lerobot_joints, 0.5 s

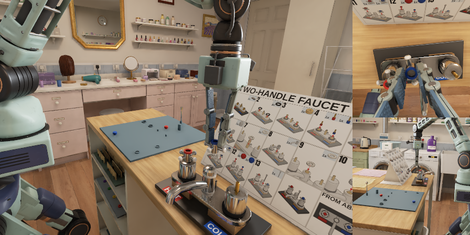R joints 38 32 -7 83 4 66 -61, 429 -377 173, 0 0 -100, 25 -97 0, 21. Torso joints 325. Base. Camera 90 -685 362, 55 77 -31, 82 -57 3
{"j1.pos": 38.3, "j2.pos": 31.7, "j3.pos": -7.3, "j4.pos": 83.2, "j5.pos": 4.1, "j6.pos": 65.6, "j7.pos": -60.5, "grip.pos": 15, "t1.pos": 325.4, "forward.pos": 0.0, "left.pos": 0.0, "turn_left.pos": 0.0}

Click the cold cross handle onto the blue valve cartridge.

{"j1.pos": 46.0, "j2.pos": 39.9, "j3.pos": -9.8, "j4.pos": 70.5, "j5.pos": 6.4, "j6.pos": 69.7, "j7.pos": -60.8, "grip.pos": 7, "t1.pos": 325.4, "forward.pos": 0.0, "left.pos": -0.1, "turn_left.pos": 0.0}
